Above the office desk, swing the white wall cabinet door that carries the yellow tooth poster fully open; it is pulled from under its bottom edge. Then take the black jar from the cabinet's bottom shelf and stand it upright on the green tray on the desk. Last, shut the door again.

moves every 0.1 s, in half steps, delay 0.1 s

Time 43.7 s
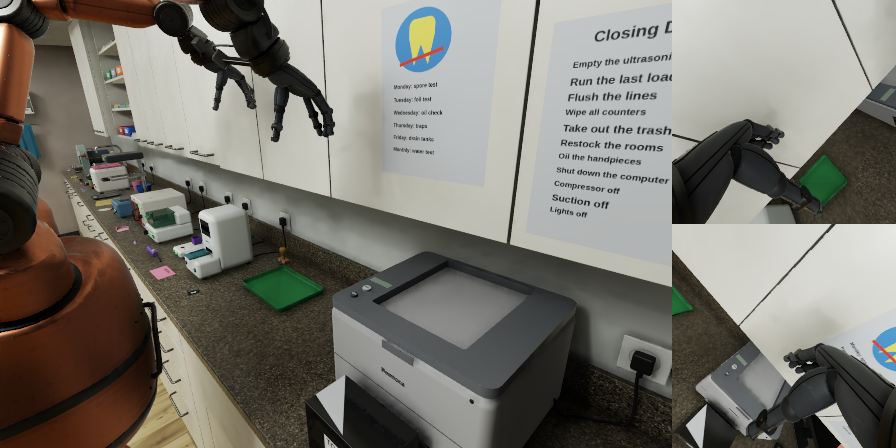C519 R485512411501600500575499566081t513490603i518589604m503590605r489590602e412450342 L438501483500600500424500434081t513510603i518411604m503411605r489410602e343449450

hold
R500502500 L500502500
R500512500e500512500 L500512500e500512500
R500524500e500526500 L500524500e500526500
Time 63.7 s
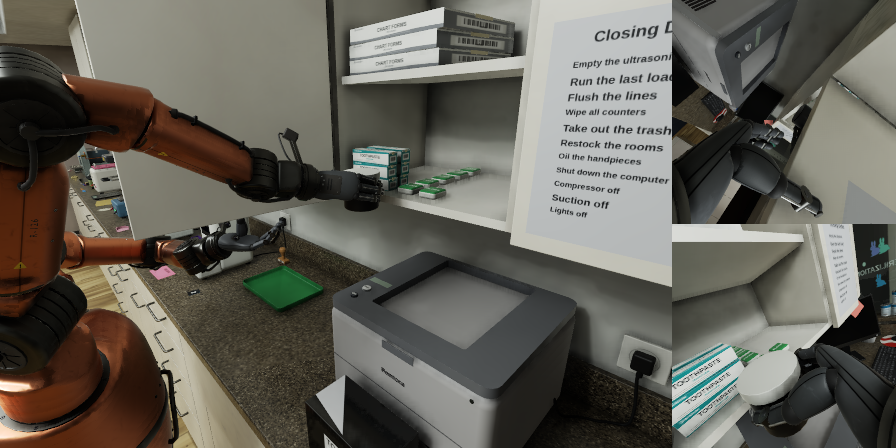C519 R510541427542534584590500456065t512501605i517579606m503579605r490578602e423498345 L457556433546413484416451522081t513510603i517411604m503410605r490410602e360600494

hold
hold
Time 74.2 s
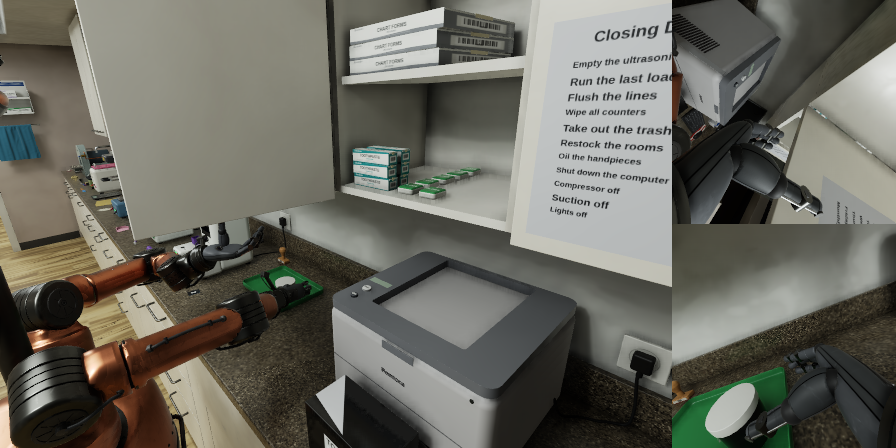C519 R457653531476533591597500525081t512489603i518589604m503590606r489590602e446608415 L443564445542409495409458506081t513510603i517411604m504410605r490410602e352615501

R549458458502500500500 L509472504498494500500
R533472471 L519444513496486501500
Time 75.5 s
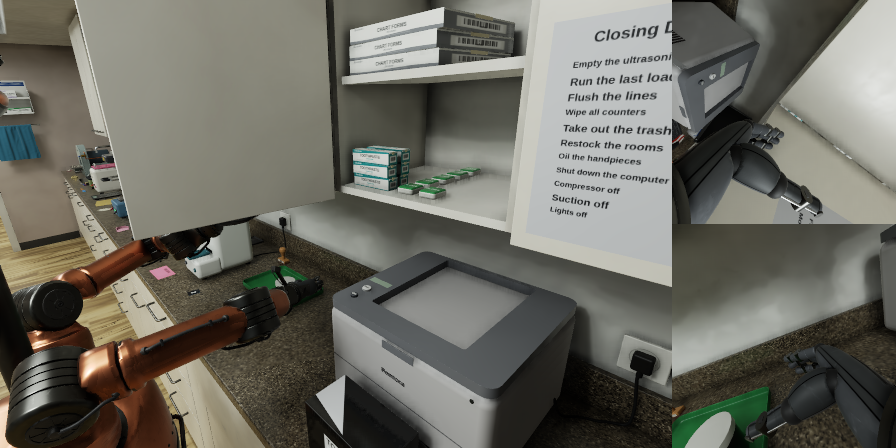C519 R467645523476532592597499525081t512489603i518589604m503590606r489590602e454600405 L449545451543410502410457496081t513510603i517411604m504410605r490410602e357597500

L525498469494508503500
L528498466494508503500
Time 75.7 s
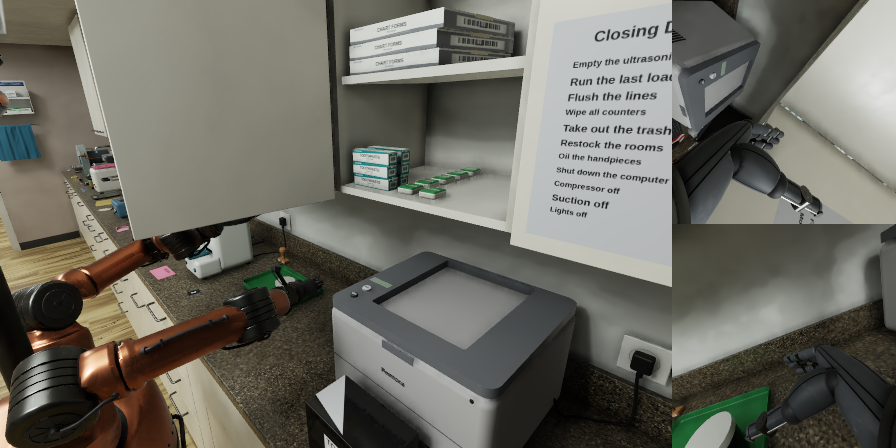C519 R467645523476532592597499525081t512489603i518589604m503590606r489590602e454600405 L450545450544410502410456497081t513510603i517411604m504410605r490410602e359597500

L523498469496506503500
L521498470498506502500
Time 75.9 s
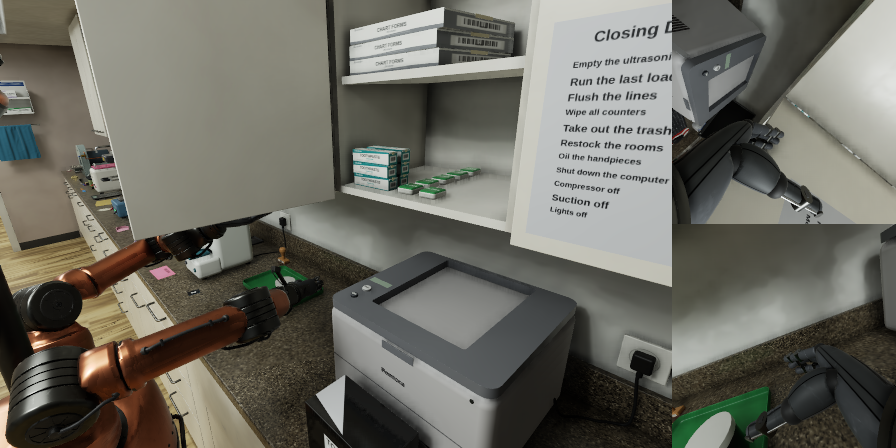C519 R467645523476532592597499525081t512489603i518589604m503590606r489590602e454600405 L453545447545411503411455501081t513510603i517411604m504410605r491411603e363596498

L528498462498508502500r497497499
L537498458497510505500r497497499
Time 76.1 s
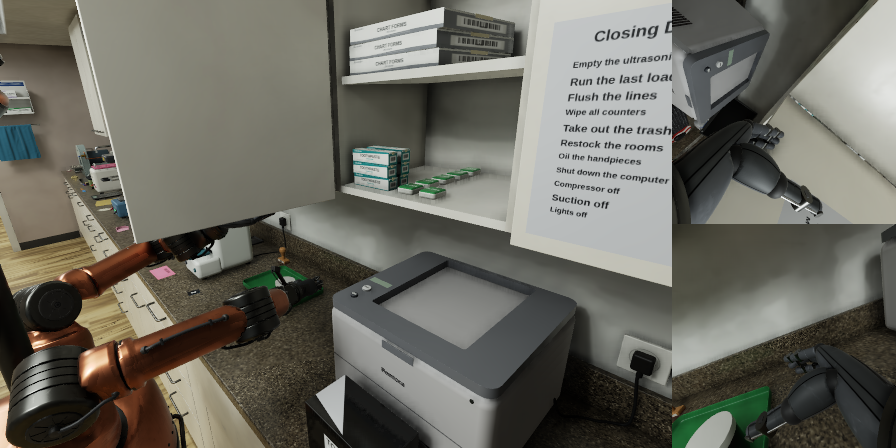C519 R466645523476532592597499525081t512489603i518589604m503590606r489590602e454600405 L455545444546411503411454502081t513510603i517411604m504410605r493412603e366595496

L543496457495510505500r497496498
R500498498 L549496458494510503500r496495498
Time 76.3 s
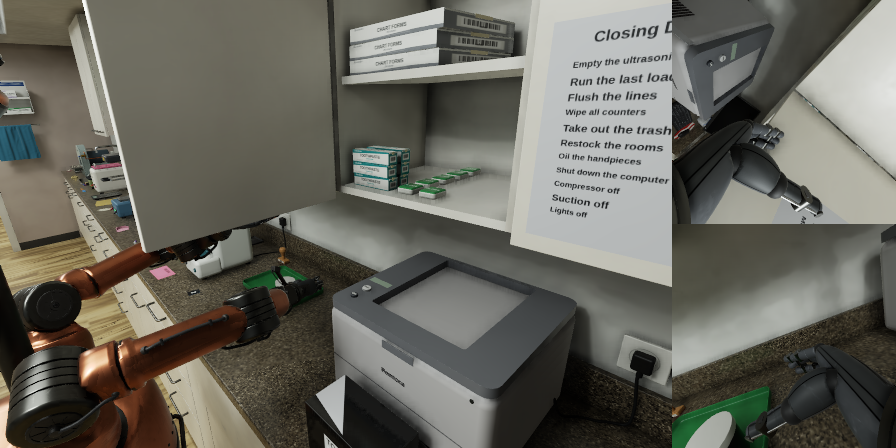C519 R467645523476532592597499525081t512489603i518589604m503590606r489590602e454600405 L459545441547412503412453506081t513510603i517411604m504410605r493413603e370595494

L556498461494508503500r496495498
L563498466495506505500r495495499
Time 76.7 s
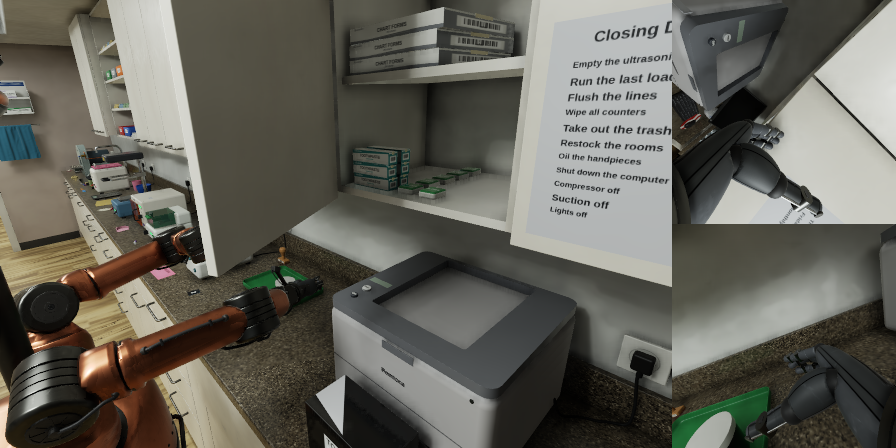C519 R467645523476532592597499525081t512489603i518589604m503590606r489590602e454600405 L471544433550414504414451512081t513510603i517411604m504410605r490411602e381594487

L561498489497502505500
L554498496497500505500r501501500
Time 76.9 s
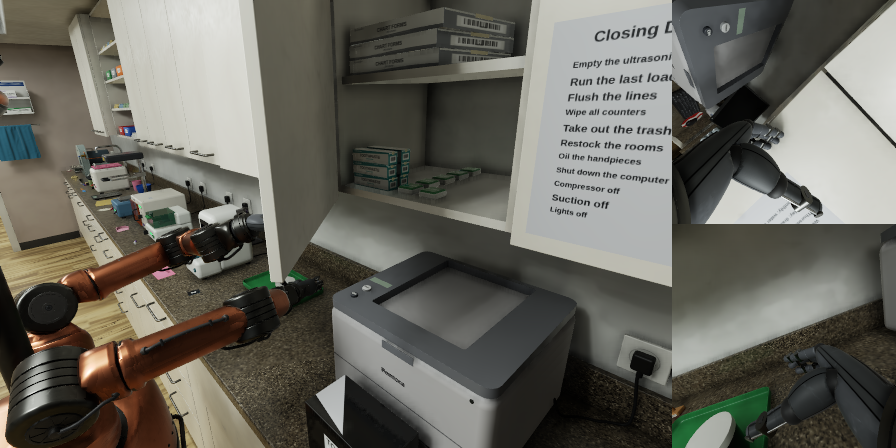C519 R467645523476532592597499525081t512489603i518589604m503590606r489590602e454600405 L479544430552414504415449514081t513510603i517411604m504410605r487407601e385594483

L549498499r503503501
L543498502498500502500
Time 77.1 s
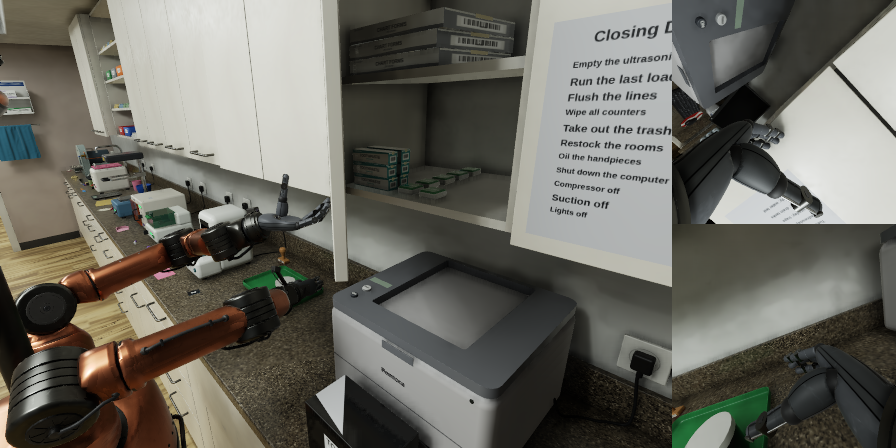C519 R467645523476532592597499525081t512489603i518589604m503590606r489590602e454600405 L485544430553415505416448515081t513510603i517412604m504410605r486407601e388593480

L540500505498500502500
L538500509498500502500
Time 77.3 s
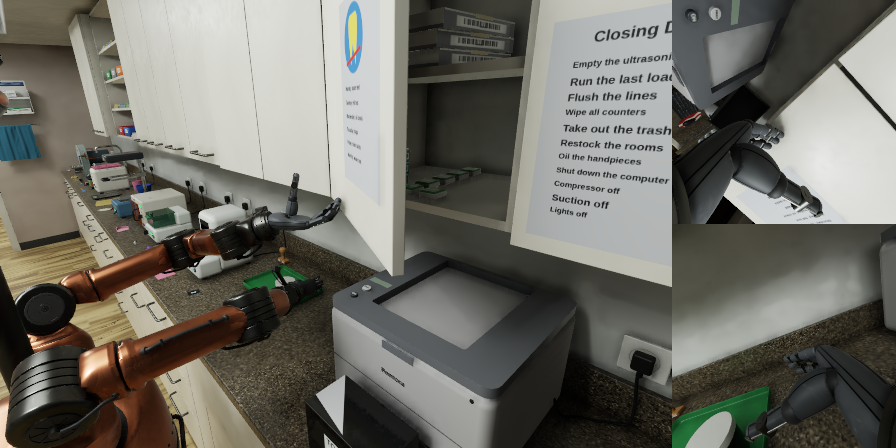C519 R467645523476532592597499525081t512489603i518589604m503590606r489590602e454600405 L490544430554416505416448515081t513510603i517411604m504410605r489409602e391593477

L534498510498498502500
L530498511498498502500
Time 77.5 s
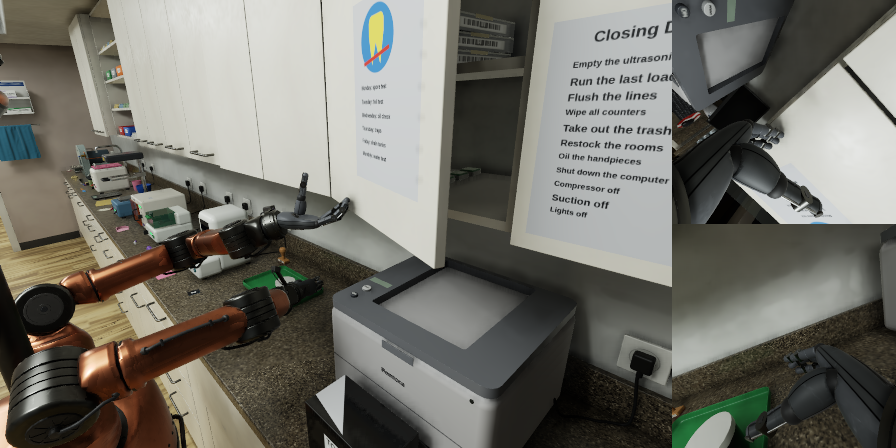C519 R467645523476532592597499525081t512489603i518589604m503590606r489590602e454600405 L494544431554416506417447516081t513510603i517411604m504410605r489410602e392593475

L528498509
L524498510498498502500
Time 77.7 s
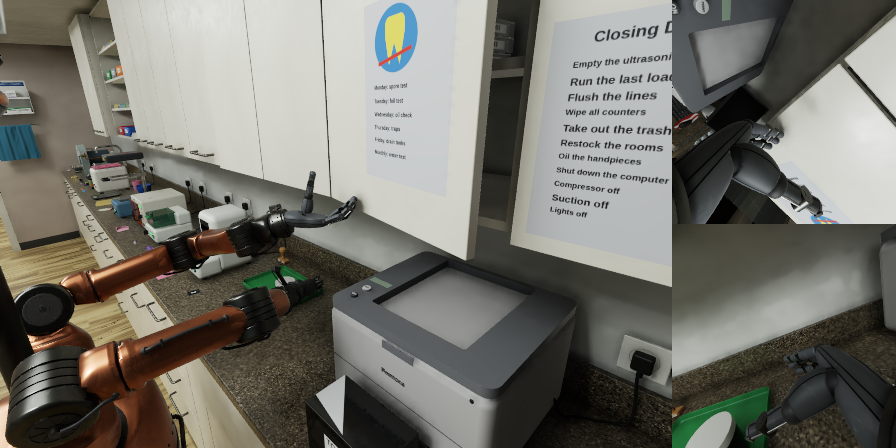C519 R467645523476532592597499525081t512489603i518589604m503590606r489590602e454600405 L498544432555417507417446515081t513510603i517411604m504410605r489410602e394592473

L520498508
L516500509
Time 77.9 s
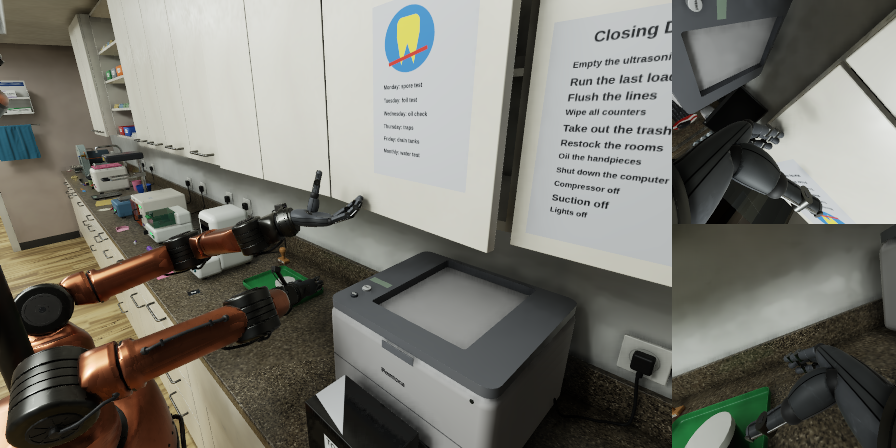C519 R467645523476532592597499525081t512489603i518589604m503590606r489590602e454600405 L501544433556417508417446515081t513510603i517411604m504410605r489410602e395592472

L514500508500498500500
L511498506
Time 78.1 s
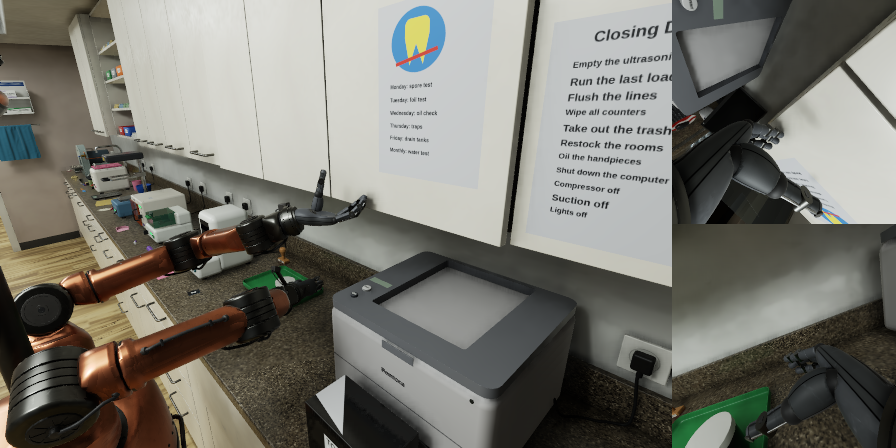C519 R467645523476532592597499525081t512489603i518589604m503590606r489590602e454600405 L503544434556417508417446515081t513510603i517411604m504410605r489410602e396592471

L509498504
hold
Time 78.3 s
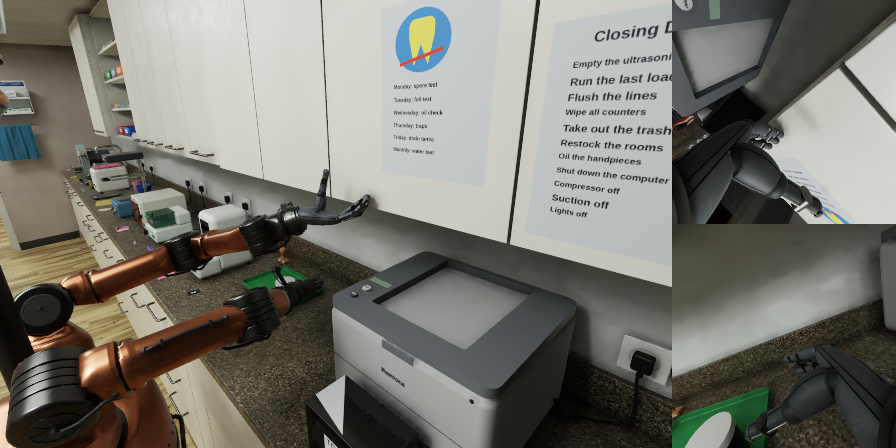C519 R467645523476532592597499525081t512489603i518589604m503590606r489590602e454600405 L504543435556417508417446514081t513510603i517411604m504410605r489410602e396592470

Li502499500
hold
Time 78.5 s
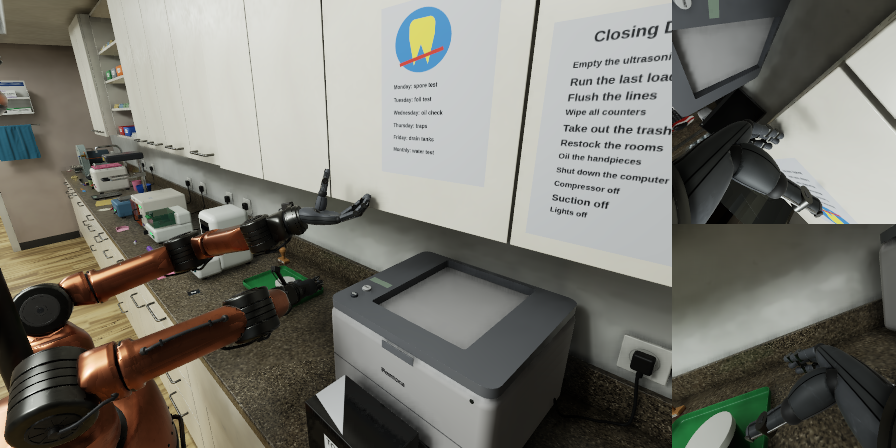C519 R467644523476532592597499525081t512489603i518589604m503590606r489590602e454600405 L505543435556417508417446515081t513510603i516412604m504410605r489410602e396592470

L503500504i503498499
L500500502i503497499
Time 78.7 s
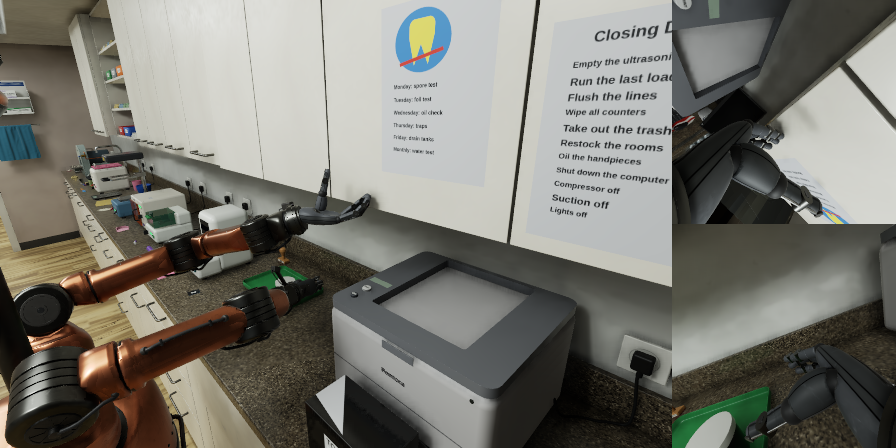C519 R467645523476532592597499525081t512489603i518589604m503590606r489590602e454600405 L505543435556417508417446515081t513510603i516413605m504410605r489410602e396592470

L489496486
L473492466
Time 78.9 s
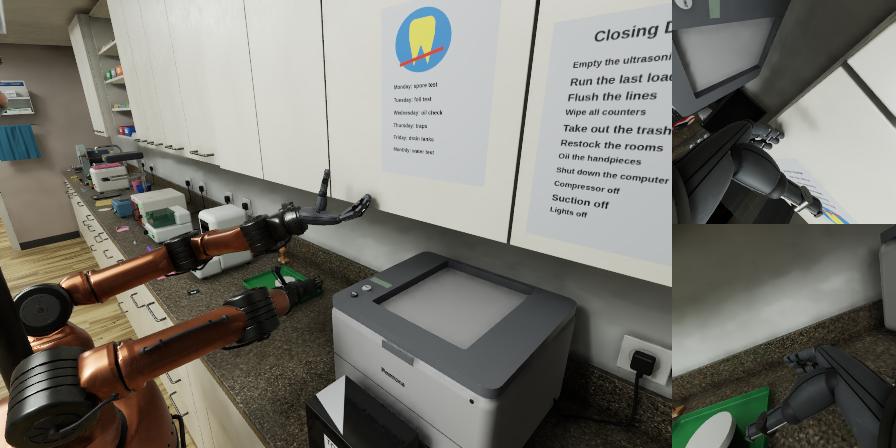C519 R467645523476532592597499525081t512489603i518589604m503590606r489590602e454600405 L504543435556417508417446514081t513510603i518412604m504410605r489410602e396592470

L458492449i500499500
L450492442i499501500
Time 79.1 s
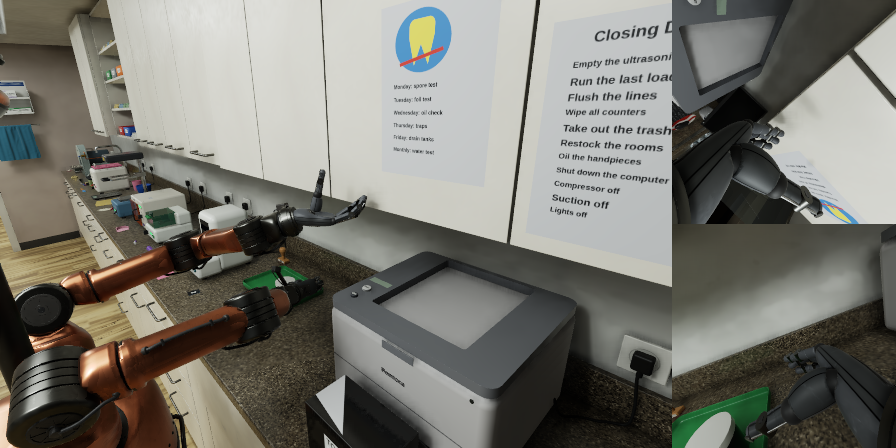C519 R467645523476532592597499525081t512489603i518589604m503590606r489590602e454600405 L501543430556417508417446514081t513510603i519410604m504410605r489410602e396591470

L456494451
L467496464
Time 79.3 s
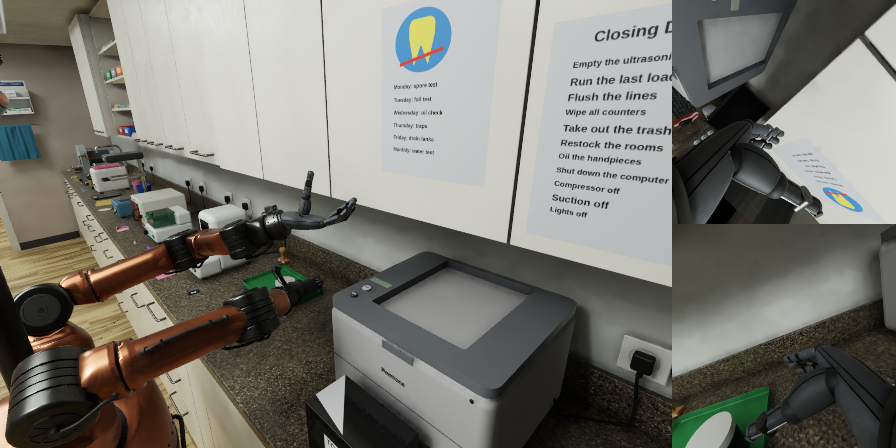C519 R467645523476532592597499525081t512489603i518589604m503590606r489590602e454600405 L495542424556417508417446514081t513510603i518411604m504410605r489410602e396590470

L480498481
L493498493
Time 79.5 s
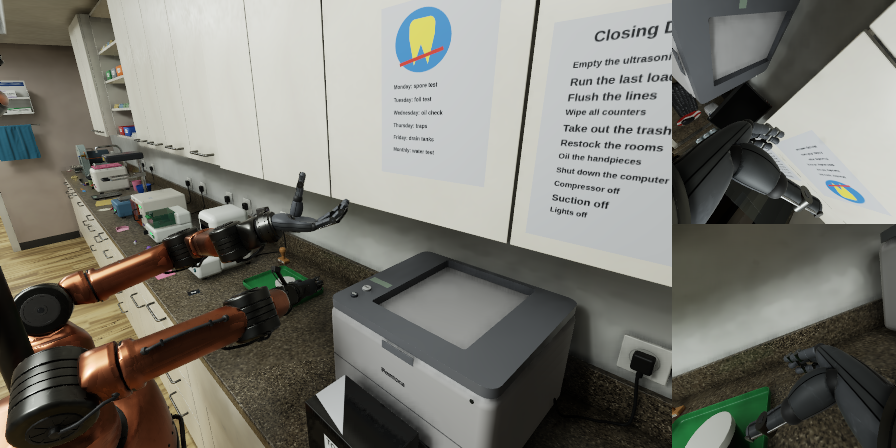C519 R467645523476532592597499525081t512489603i518589604m503590606r489590602e454600405 L492542421556417508417446514081t513510603i518411604m504410605r489410602e396589470

hold
hold
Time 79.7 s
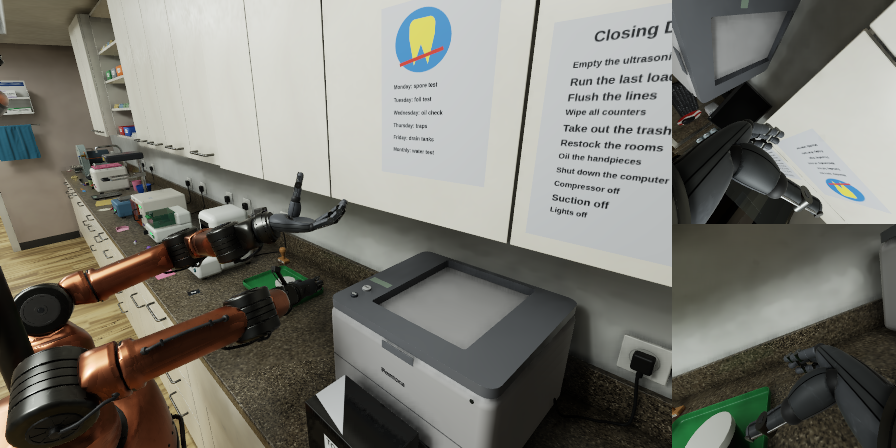C519 R467645523476532592597499525081t512489603i518589604m503590606r489590602e454600405 L492542420556417508417446514081t513510603i518411604m504410605r489410602e396589470

hold
hold
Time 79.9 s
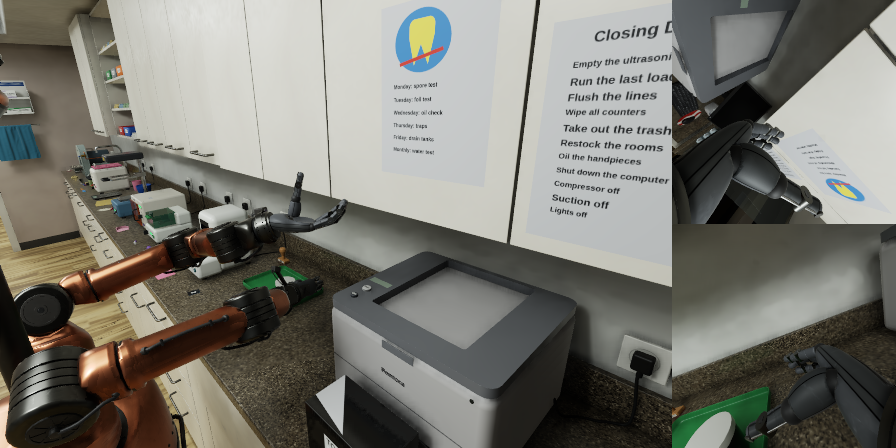C519 R467645523476532592597499525081t512489603i518589604m503590606r489590602e454600405 L492542420556417508417446514081t513510603i518411604m504410605r489410602e396589470

hold
hold
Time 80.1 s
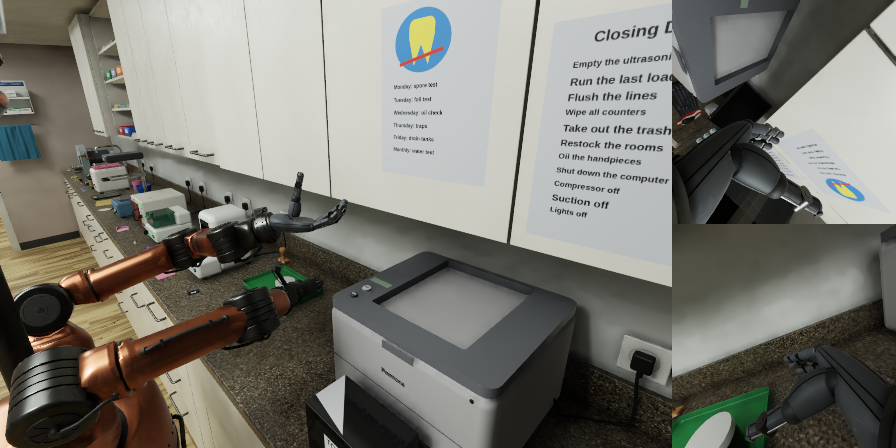C519 R467645523476532592597499525081t512489603i518589604m503590606r489590602e454600405 L492542420556417508417446514081t513510603i518411604m504410605r489410602e396589470

hold
hold
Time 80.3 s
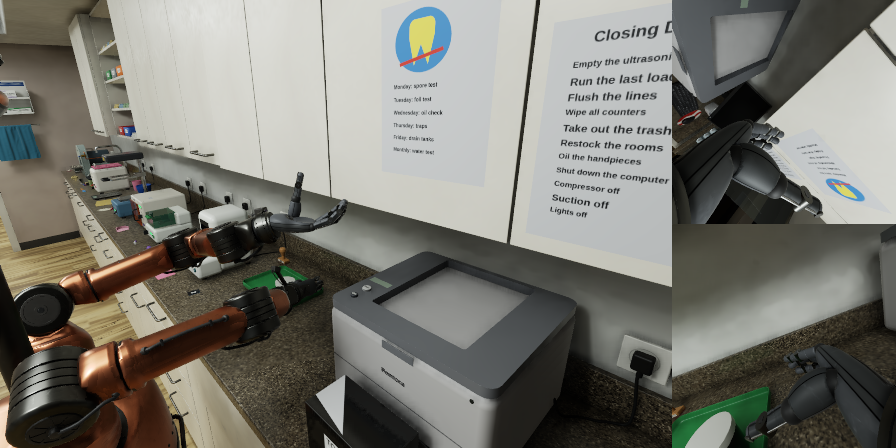C519 R467645523476532592597499525081t512489603i518589604m503590606r489590602e454600405 L492542420556417508417446514081t513510603i518411604m504410605r489410602e396589470

done
